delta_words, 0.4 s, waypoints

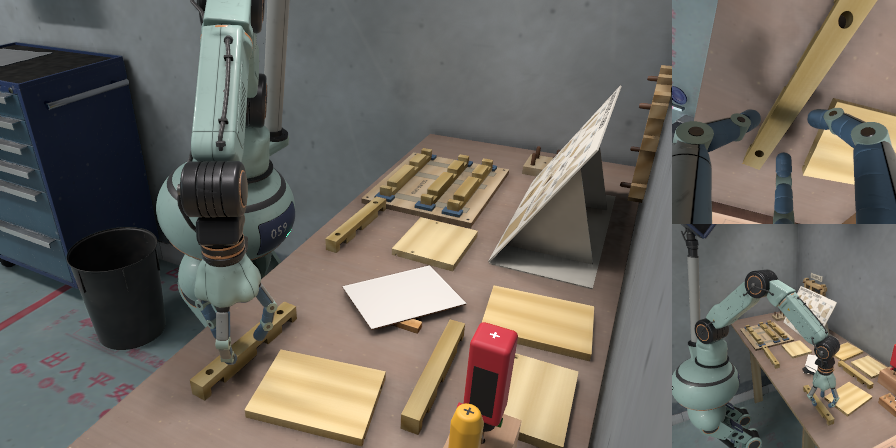R -163 567 670, 0 100 0, 83 0 -55, 54, tips 0 -35 147, 30 18 147, -30 17 147. Base. Camera 620, -1 48 87, 100 2 0

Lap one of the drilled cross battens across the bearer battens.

R right 1 down 27 near 1 tipaway 0 open 1t500500500i500500499m500500499
